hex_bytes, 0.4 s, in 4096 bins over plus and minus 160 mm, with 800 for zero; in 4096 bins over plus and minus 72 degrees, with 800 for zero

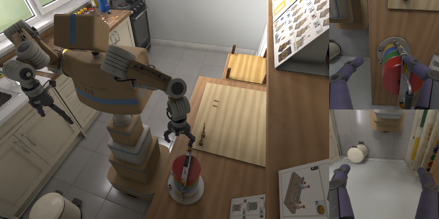R -495 564 494, 0 100 0, 95 0 -32, 126, tips 0 -74 146, 0 74 147. L 15 714 445, 0 100 0, 97 0 -26, 78, tips 0 47 146, 0 -48 147. Base. Camera 957, -5 74 67, 100 7 0

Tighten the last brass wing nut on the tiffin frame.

8008008008008008000008008008008008008007C986C7F580080080055B800800800800800800800800800
